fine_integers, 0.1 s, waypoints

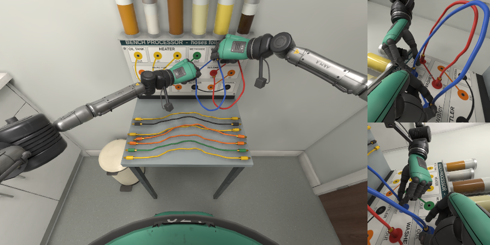R 643 -131 250, 69 16 -70, 5 96 27, 10, tips 15 29 125, 15 65 125, 6 43 74, -10 41 66, -21 40 59. L 645 -47 170, 68 -39 -63, -6 82 -57, 0, tips 16 -37 123, 16 -58 125, 7 -44 69, -10 -41 61, -21 -40 56. Base. Head 0 50. Camera 102 0 579, 60 0 -80, 0 -100 0
64287,-13058,25006,1839,23602,3010,1030,1501,2871,12454,1501,6465,12528,648,4337,7449,-983,4071,6624,-2091,3956,5944,64479,-4700,17004,-3495,23208,-7003,0,1572,-3658,12347,1614,-5758,12468,665,-4383,6911,-993,-4058,6135,-2126,-3981,5563,0,0,0,16,8725

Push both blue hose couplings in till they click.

64307,-13073,24996,1781,23574,3033,1056,1498,2840,12430,1470,6461,12510,641,4347,7470,-985,4070,6631,-2140,3964,5871,64543,-4686,16886,-3573,23188,-6918,1315,1472,-2658,12447,1414,-6758,12568,665,-4383,7111,-1001,-4047,6549,-2089,-3978,5678,-61,-6,-6,16,8720
